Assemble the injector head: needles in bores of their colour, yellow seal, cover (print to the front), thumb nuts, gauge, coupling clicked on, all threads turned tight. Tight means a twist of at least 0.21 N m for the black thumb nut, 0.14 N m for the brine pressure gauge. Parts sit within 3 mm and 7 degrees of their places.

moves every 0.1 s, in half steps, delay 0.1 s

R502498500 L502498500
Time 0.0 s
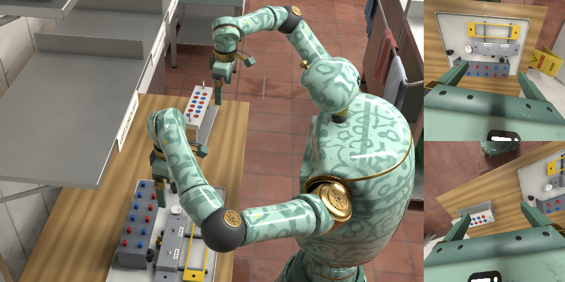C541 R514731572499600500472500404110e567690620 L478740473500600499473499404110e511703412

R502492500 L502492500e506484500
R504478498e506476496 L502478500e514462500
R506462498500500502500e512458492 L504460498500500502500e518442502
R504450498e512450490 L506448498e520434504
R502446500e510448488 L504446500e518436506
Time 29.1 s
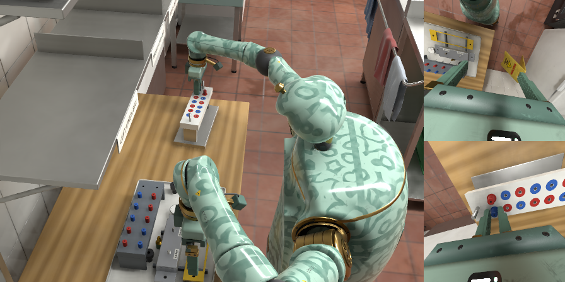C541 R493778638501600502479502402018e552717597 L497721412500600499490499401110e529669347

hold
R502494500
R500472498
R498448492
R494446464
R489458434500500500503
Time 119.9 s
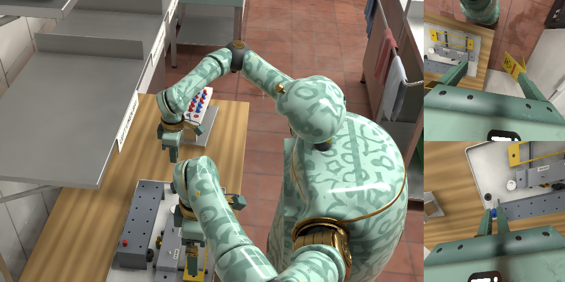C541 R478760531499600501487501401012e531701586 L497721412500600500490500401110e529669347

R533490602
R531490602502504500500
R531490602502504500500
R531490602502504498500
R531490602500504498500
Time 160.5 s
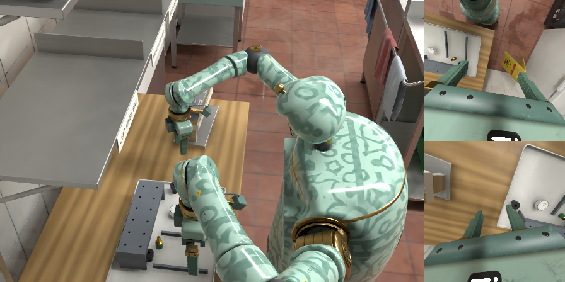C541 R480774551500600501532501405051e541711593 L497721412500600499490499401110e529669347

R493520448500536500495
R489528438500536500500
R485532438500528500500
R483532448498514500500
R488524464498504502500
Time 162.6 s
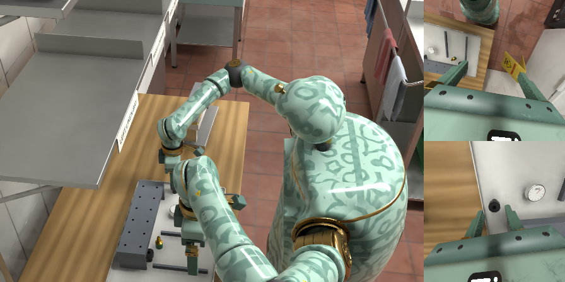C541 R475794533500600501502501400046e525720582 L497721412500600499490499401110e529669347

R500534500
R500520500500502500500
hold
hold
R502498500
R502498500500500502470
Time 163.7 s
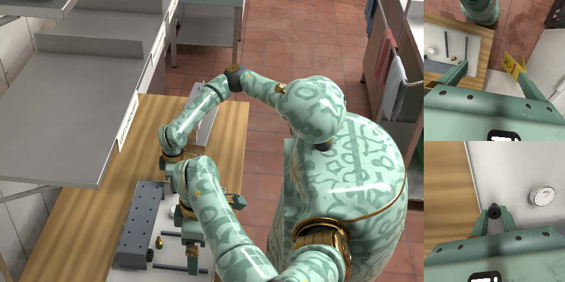C541 R475799533499600501501501400029e525722582 L497721412500600499490499401110e529669347

R504446502
R510426512
R516418524
R520416542
R523420560500504498500
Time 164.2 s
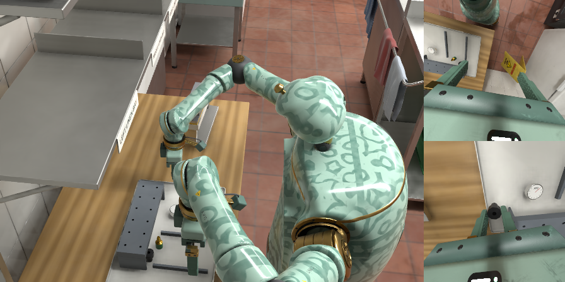C541 R477784535499600501501501400029e529715585 L497721412500600499490499401110e529669347

R519432578500508498500
R515446588500512498500
R511456596500514498500
R511460598500514498500
R511460598502514500500
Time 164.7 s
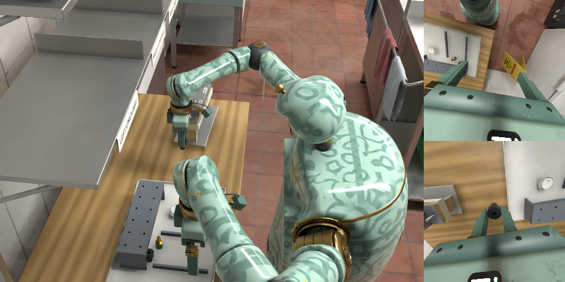C541 R482767557500600501493501400029e544708594 L497721412500600499490500401110e529669347

R511462598502514500500
R511466600502514500500
R513472602500510500500
R517482604500506500500
R519490604502504500500
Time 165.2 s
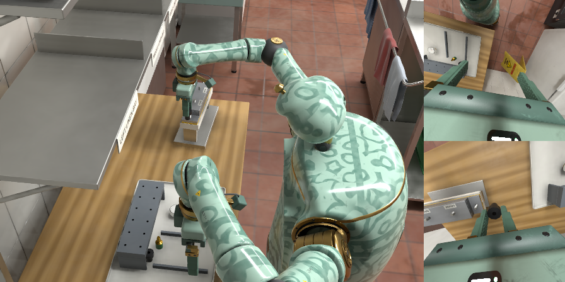C541 R486757587500600500480500402029e558708599 L497721412500600499490500401110e529669347

R519496604
R519498604
R521498604e510496504
R521498606
R521498606
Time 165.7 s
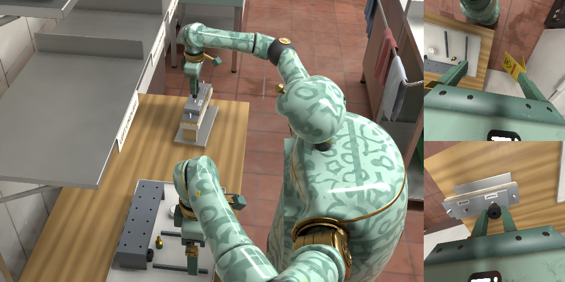C541 R491756613501600500479500402029e562709600 L497721412500600499490499401110e529669347

R519498604
R519498600
R517500594504500502500
R513512570
R508522542
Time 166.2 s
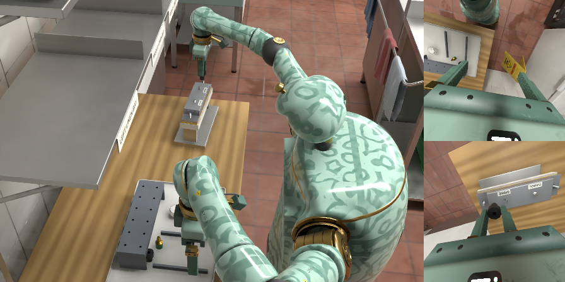C541 R498756642500600500479500402029e554708598 L497721412500600499490499401110e529669347

R502516518
hold
hold
hold
hold
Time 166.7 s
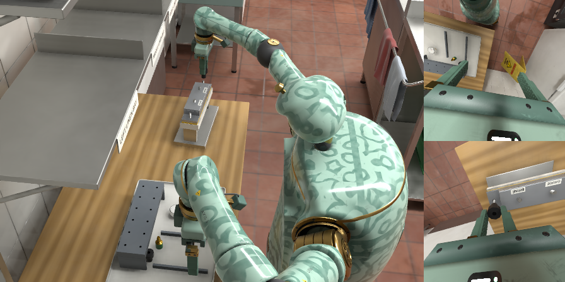C541 R498759646500600501479501402029e553709597 L497721412500600499490499401110e529669347

hold
hold
R498500498
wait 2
R502498500
hold
R502502500
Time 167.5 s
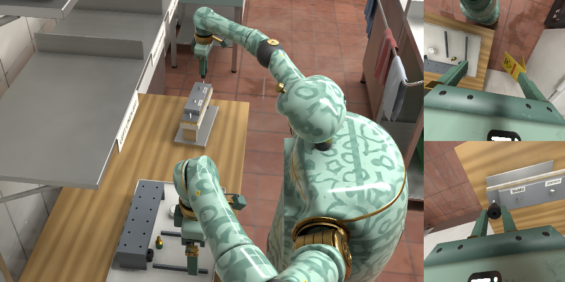C541 R498759646500600501479501402029e552709597 L497721412500600499490499401110e529669347

R504510500
R504516500
R502518500
R500516500
R500516500
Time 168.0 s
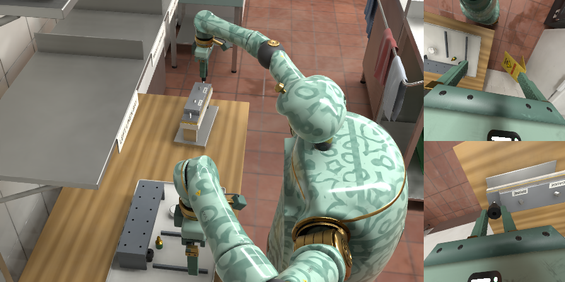C541 R498763646500600501479501402029e553710598 L497721412500600499490499401110e529669347

R502518500
R502528500
R500532502
R496530502498500498500
hold
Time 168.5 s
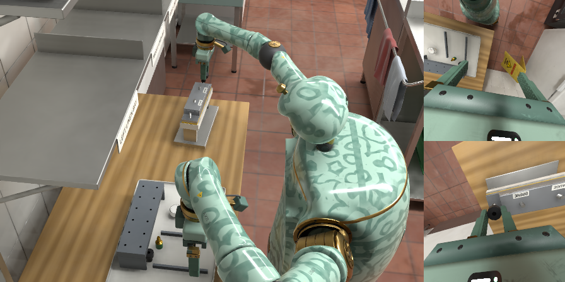C541 R499766645500600502479502402029e554711598 L498721411500600500490500401110e529669347

hold
hold
R500500500500522500500
R500500500500548500500
R500500500500572502500
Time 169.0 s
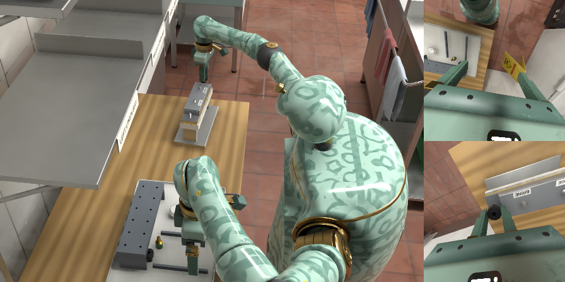C541 R498767645502600501463502407029e553712597 L497721412500600499490499401110e529669347

R500500500500590502500
R500500502500598502500e498490502
R500500502500598502500
R502498502500598502500
R502498502500598500500
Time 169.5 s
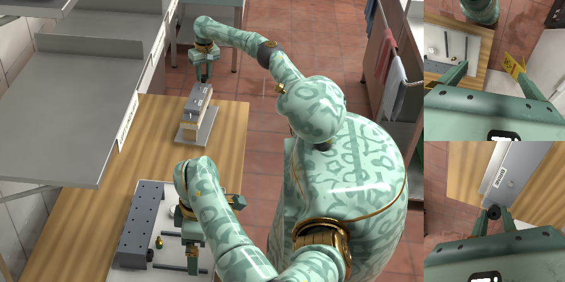C541 R498767645501600501407502462029e553710597 L497721412500600499490499401110e529669347

R502500502500598500500
R502500502500598500500
R502500502500598500500
R504500502500596500500
R504498502500596500500
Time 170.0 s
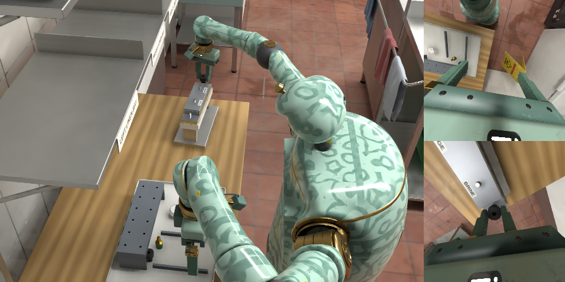C541 R498767646501600501419500559029e553710597 L497721412500600499490499401110e529669347

R504498500500594500500e502490502
R504498500500580498500
R504498500500560498500
R502500500500532500500
R502500500500510500511
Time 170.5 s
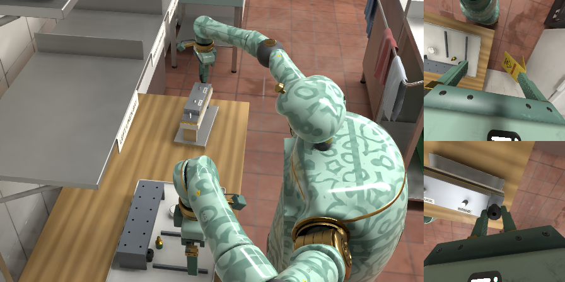C541 R498767646501600501469499595029e553709597 L497721412500600499490499401110e529669347

R502498500
hold
hold
R500498498500496500500
R500498500500476500500
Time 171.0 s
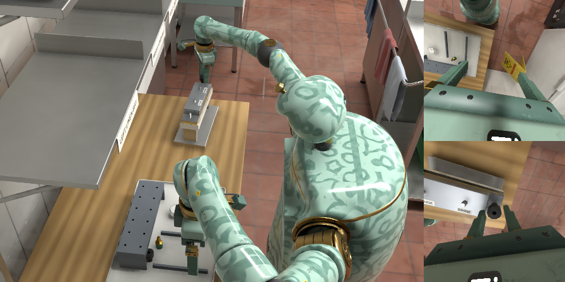C541 R498767646501600501471499596040e553709597 L497721412500600499490499401110e529669347

R500500500500450500500
R502500500502422500500
R502500500502404500500
R502498500502396500500
R500498498500394498500
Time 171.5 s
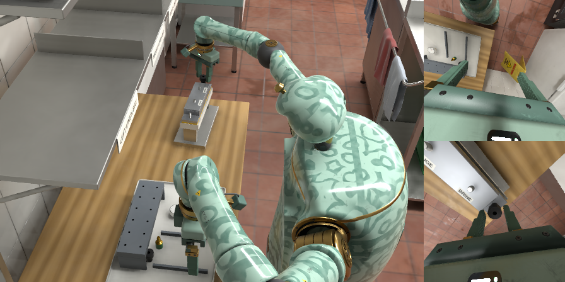C541 R498767646500600501413500550040e553710598 L497721412500600499490499401110e529669347

R500500500500392498500
R500500500502392500500e500498502
R502498500502394500500
R502498500500394500500
R500500500500394500500
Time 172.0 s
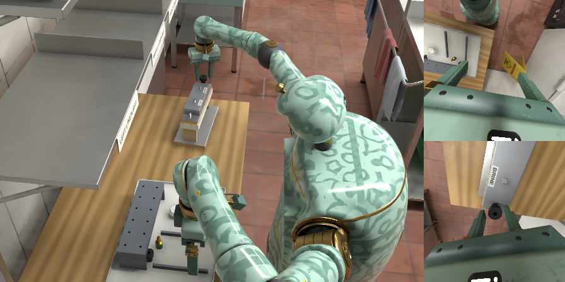C541 R498767646501600501408501462040e553710598 L497721412500600499490499401110e529669347

R500500500502394500500
R502498500502394498500
R502498500502394498500
R500500498500394500500
R500500500500394500500e502498498
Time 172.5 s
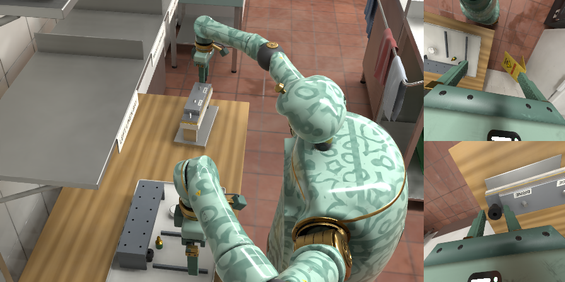C541 R498767646501600501483501401040e553712598 L497721412500600499490499401110e529669347

R500498500502394500500
R500498500502394500500
R502500500502394498500
R502500500502394498500
R500498500500394500500
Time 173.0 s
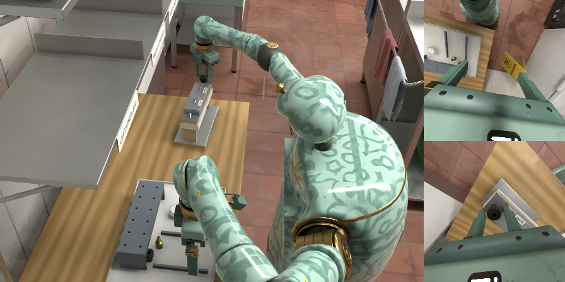C541 R498767646501600502574500433040e553712598 L497721412500600499490499401110e529669347

R500498500500392500500
R500498500502392500500
R500500500502394500500e504496500
R500498500500396500500
R502498500500394500500
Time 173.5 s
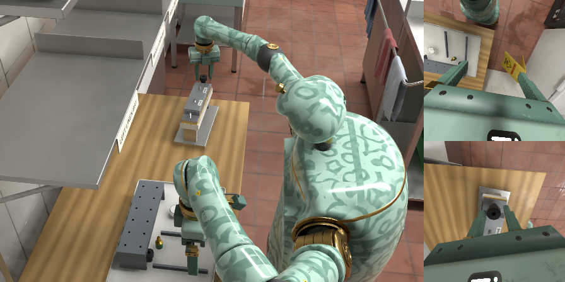C541 R498767646501600501593499537040e553713597 L497721412500600499490499401110e529669347

R502500500502394500500
R502500500502396500500
R500498500500414500500
R500498500500436500500
R500498500502464500500
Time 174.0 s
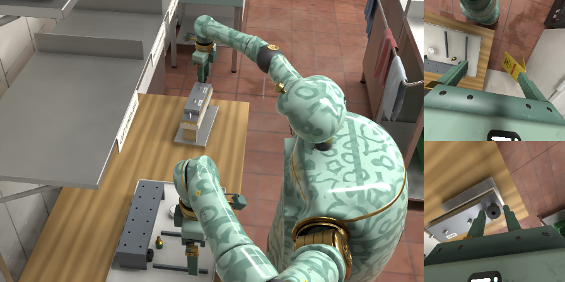C541 R498767646501600501533499594040e553714597 L497721412500600499490499401110e529669347

hold
hold
R500500498500500500476
hold
hold
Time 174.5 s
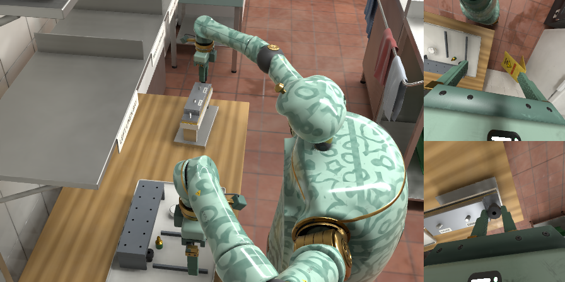C541 R498767646501600502528498596028e553714598 L497721412500600499490499401110e529669347

hold
R502500500500506500500
R502500500500526500500
R502500500498550500500
R502500500498576500500
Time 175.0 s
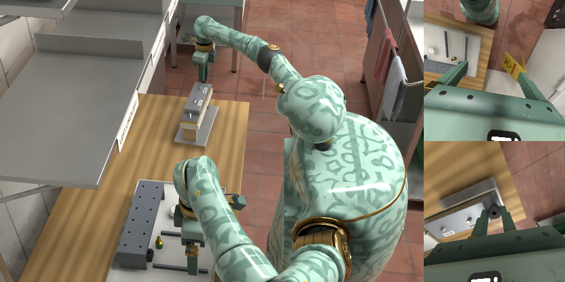C541 R498767646501600501541498591028e553714598 L497721412500600499490499401110e529669347

R502500500498596500500
R502500500498604500500e500494498
R502500502500606502500
R502500502500606502500
R502500502498606502500
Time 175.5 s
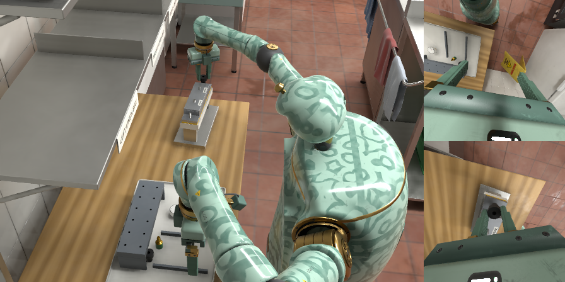C541 R498767645501600501599499513028e553713597 L497721412500600499490499401110e529669347

R502500502498606502500
R504500502500606500500e504492500
R504500502500606500500
R504500502500606500500
R504500500500608500500
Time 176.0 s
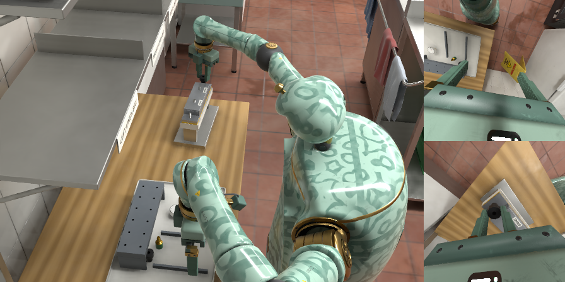C541 R498767646501600501572500430028e553712597 L497721412500600499490499401110e529669347

R504500500500608500500
R504500500498606500500
R504500500498606500500
R504502500498606500500e502492498
R504502500500606500500
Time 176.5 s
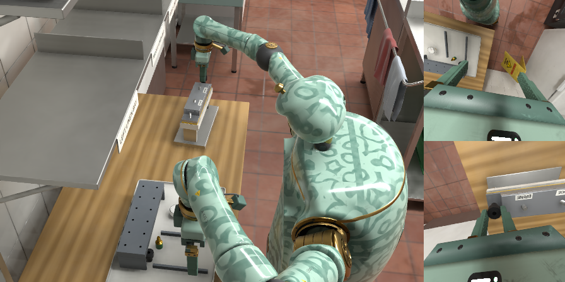C541 R498767646501600501479502402028e552712597 L497721412500600499490499401110e529669347

R504502500498606500500
R504502500498606502500
R504502500498606502500
R504502500498606502500
R504502500498606500500
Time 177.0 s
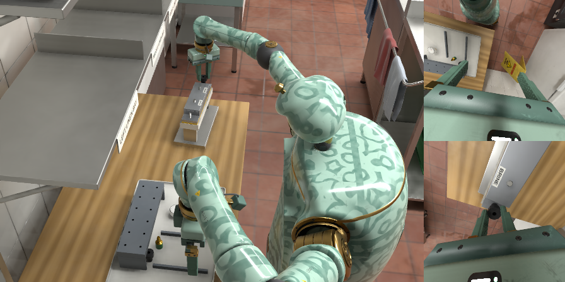C541 R498767646501600502403501475027e553711597 L497721412500600499490499401110e529669347

R504502500498606500500
R504502500498606502500e504492502
R504502500498606502500
R504502500500606500500
R504502500500604500500
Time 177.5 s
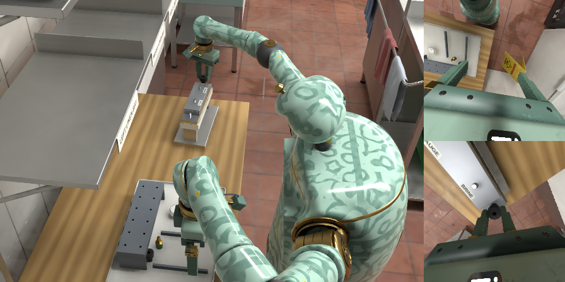C541 R498767646501600501420500561027e553709597 L497721412500600499490499401110e529669347

R504502500498586500500
R504502500500564500500
R504502500500536500500
R504502500498512500513
hold
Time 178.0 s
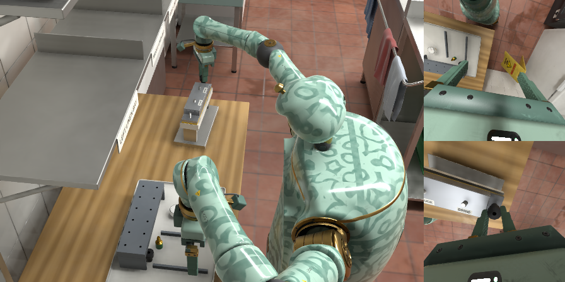C541 R498767646501600501469499595029e553709597 L497721412500600499490499401110e529669347

hold
hold
R500498498500496500500
R500498498502474500500
R502498500502450500500
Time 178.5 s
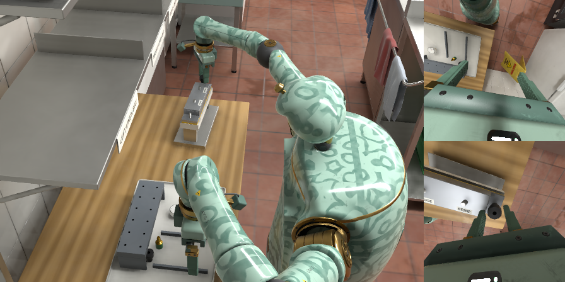C541 R498767646501600501465499594040e553709597 L497721412500600499490499401110e529669347

R502500500500424500500
R500500500500404500500
R500500500500394500500e498496498
R500498500502392500500
R500496500502394500500
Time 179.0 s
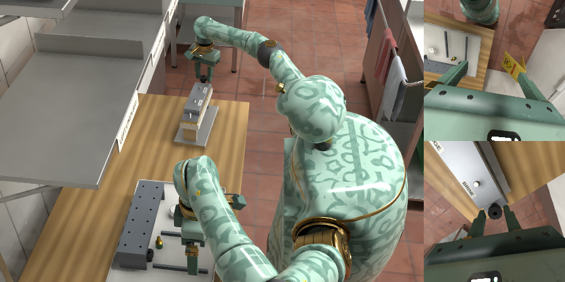C541 R498767646501600501404500529040e553710598 L497721412500600499490499401110e529669347

R502500500500394498500
R500500500500394498500
R500500500502394500500
R502498500502394500500
R502498500500394500500
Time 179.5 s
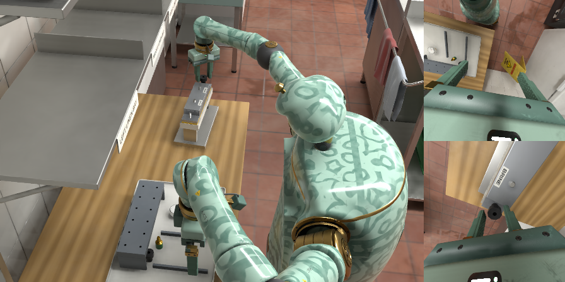C541 R498768646501600501418502442040e553711597 L497721412500600499490499401110e529669347

R500498500500394500500
R500500498502394500500
R502500498502394500500e504498502
R502498500502392498500
R500498500502392500500
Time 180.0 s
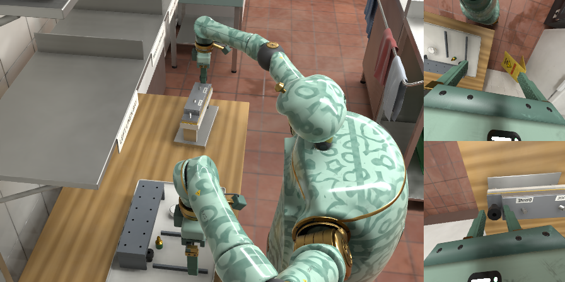C541 R498767646501600501516501401040e553712598 L497721412500600499490499401110e529668347

R500500500500394500500
R500500500500394498500
R500498500502394500500
R502498500502394500500
R502498500502394500500
